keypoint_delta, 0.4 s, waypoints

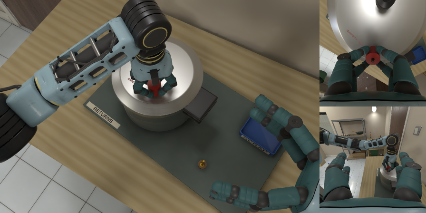R 93 371 98, -86 7 51, 51 4 86, 112, tips 19 -66 131, 19 66 131, -19 66 131, -19 -66 131. L -40 595 313, 0 100 0, 98 0 19, 12, tips 19 14 131, 19 -14 131, -19 -12 131, -19 13 131. Base. Camera 807, -4 92 40, 100 5 0

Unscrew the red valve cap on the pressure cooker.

R500500500500500500500500500 L500500500495500499504500500t501500499i500499500m500503498r500497499 B500500500
